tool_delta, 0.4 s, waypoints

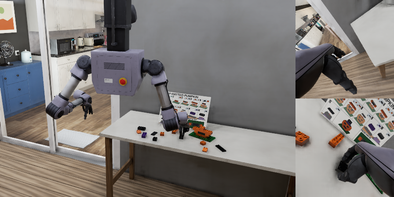R 286 903 1942, 0 100 0, 29 0 96, 42, tips 15 18 124, 23 75 125, 5 75 125, -11 40 66, -27 38 59. L -456 782 2015, 0 100 0, -18 0 -98, 96, tips 15 12 123, 26 -105 124, 5 -106 125, -16 -106 122, -40 -102 103. Base. Camera 929, 1 30 95, 100 -2 0

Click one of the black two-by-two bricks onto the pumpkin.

R500500506500500500472t500509500i499493499m500495500r500500500l500500500 Lt500500500 B500500500
